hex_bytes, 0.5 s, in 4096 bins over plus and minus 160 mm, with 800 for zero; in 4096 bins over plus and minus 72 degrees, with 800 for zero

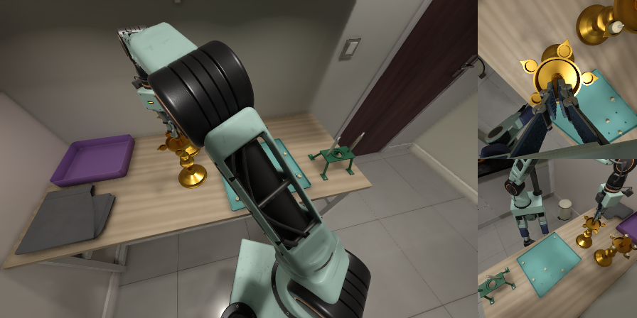R -246 410 459, -1 100 0, 19 1 98, 5. Base. Camera 1503, 0 78 62, 100 0 0

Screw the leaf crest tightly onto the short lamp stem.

8038078047FE8059B3AA2800800800
